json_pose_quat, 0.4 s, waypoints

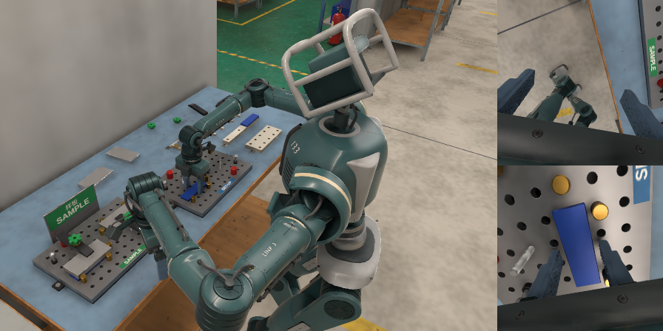R 475 -80 41, -1 0 -100, -98 21 1, 47. L 373 349 195, 0 0 -100, 72 -70 0, 110. Base. Camera -1 888 941, 22 -77 -60, -95 -31 5
{"right": {"position": [0.475, -0.080, 0.041], "rotation": [0.004, 0.627, -0.779, -0.003], "gripper": 0.047}, "left": {"position": [0.373, 0.349, 0.195], "rotation": [0.000, -0.921, -0.389, 0.002], "gripper": 0.110}, "base": [0.000, 0.000, 0.000]}

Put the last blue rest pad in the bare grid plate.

{"right": {"position": [0.473, -0.141, 0.085], "rotation": [0.003, 0.627, -0.779, -0.002]}, "left": {"position": [0.373, 0.349, 0.194], "rotation": [0.000, -0.922, -0.388, 0.003]}}
